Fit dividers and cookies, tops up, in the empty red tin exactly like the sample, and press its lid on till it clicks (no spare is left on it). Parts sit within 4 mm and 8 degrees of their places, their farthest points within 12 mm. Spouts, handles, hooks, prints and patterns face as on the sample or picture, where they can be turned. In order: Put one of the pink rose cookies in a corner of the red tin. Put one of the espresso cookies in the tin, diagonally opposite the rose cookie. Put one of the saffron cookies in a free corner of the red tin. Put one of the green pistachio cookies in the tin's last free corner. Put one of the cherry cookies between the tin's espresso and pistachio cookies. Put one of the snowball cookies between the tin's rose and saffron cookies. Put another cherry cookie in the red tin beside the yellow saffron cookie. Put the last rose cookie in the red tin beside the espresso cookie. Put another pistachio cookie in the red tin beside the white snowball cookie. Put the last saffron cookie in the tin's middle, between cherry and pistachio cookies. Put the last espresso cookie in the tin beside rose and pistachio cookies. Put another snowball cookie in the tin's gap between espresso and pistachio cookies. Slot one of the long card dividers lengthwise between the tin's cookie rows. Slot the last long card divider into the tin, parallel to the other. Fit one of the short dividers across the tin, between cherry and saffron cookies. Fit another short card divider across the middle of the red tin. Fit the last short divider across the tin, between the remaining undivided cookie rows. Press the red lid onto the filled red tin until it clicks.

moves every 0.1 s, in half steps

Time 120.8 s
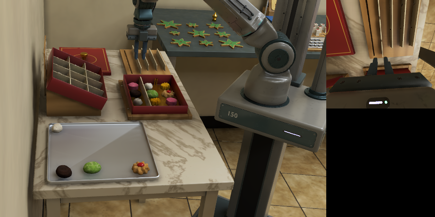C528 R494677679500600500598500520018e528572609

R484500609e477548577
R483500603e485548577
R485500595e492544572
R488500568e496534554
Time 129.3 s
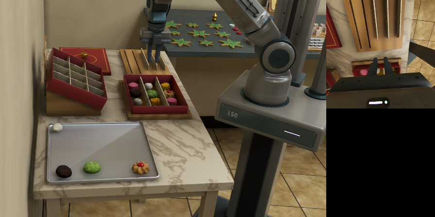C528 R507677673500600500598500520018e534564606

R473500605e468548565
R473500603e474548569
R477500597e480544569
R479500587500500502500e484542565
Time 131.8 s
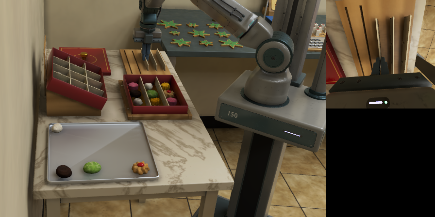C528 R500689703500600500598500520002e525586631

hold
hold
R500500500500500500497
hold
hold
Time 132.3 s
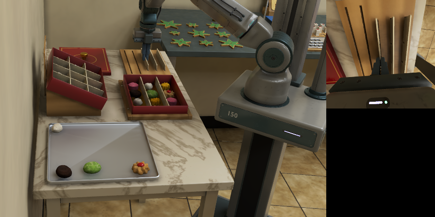C528 R500689703500600500598500520002e525586631

R500482500
R500462496
R503440482500494500500
R509432460500486500500
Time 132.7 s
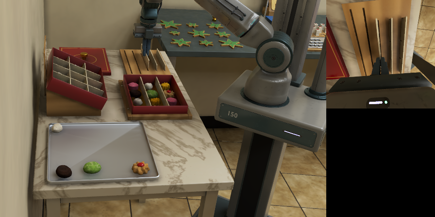C528 R500682701500600500598500522001e527581628

R514446430500476500500
R517470407500468500500
R517488405500464500500
R515496417500462498500e524460447
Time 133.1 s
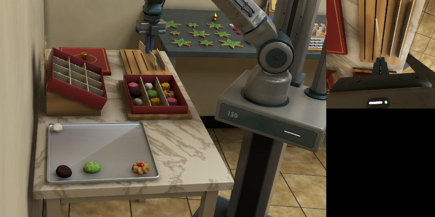C528 R503674684500600500591500542001e533568616

R514500430500462498500e521468457
R512500436500462500500e523470467
R512500442498462500500
R512500446498462500500
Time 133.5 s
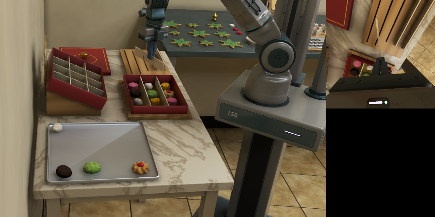C528 R506674670500600500575500566001e538561608

R510500448500462500500
R508500448500464500500
R510500450500464498500
R510500452500462498500
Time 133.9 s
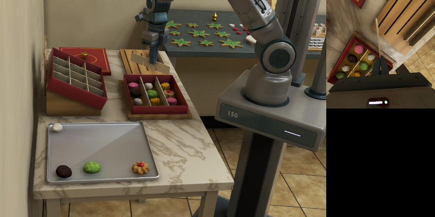C528 R508674659500600500554500584001e543556604

R510500450500462500500
R510498448500462500500
R510500444498462500500
R510500442498462500500
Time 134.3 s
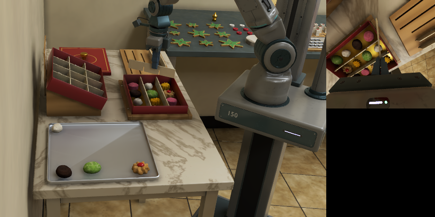C528 R510674647500600500528500596001e549552601

R512500438500462500500
R514500432500462500500
R515500419500462500500
R517500409500464500500
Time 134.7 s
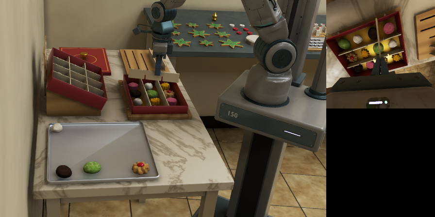C528 R512674632500600500499500600001e556547596

R519500403500470498500
R517498407500476498500
R514498432500484500500
R509500458498492500500
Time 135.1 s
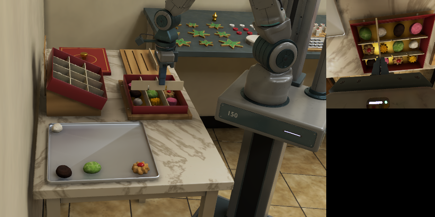C528 R516674614500600501481499598001e563544590

R503500480
R502500492
hold
R500500500
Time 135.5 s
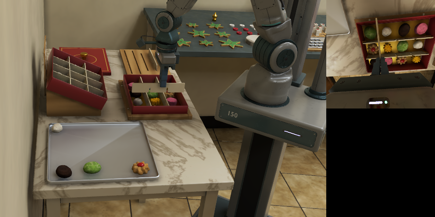C528 R516674611501600500480500598001e563544589

hold
hold
hold
R498510498500500508500
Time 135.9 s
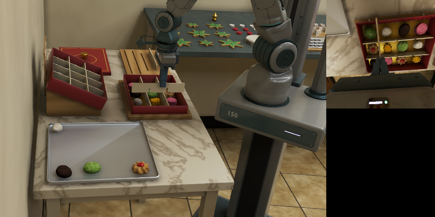C528 R516674611501600500480500598001e563544589

R498520498498500514500
R498522498498500510500
R500518500
R504514500
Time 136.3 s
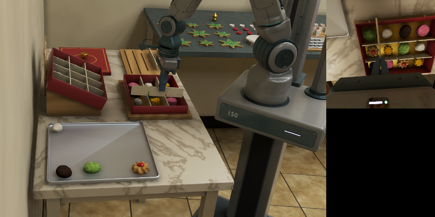C528 R516678610494600499480500598001e562545591

R506510502
R504512502
R500518500500500496500
R498528498502500492500
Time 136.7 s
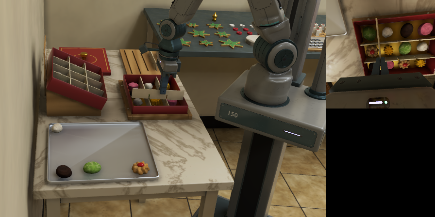C528 R516681611495600499480500598001e559546592

R496532498504500492500
R496536500502500494500
R498536500
R500524500
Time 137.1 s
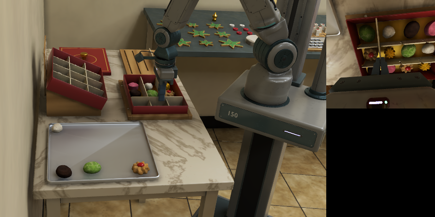C528 R516688610500600500480500598002e551551591

R500510500
hold
hold
hold
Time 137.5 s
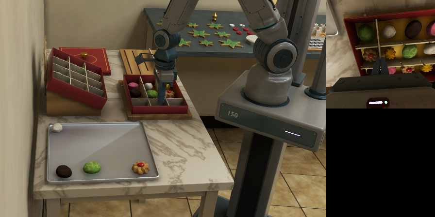C528 R516689610500600500480500598001e550552591

R500502500500500500516
hold
hold
hold
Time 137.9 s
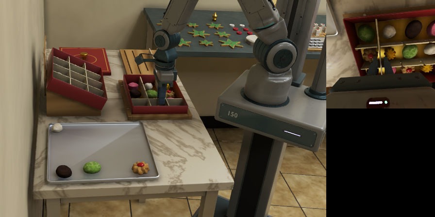C528 R516689611500600500480500598017e550552591

R500494500
R500478500
R498460506500502502500
R497446530500510502500
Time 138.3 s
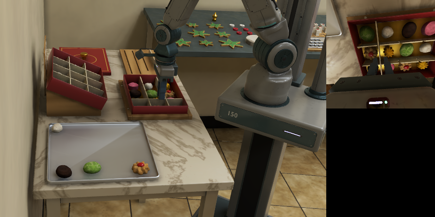C528 R516684612499600500481500598017e554549590

R496448558500518500500
R491464584500528498500e505496518
R489484594500534498500e483508525
R491496590500536500500e473514527
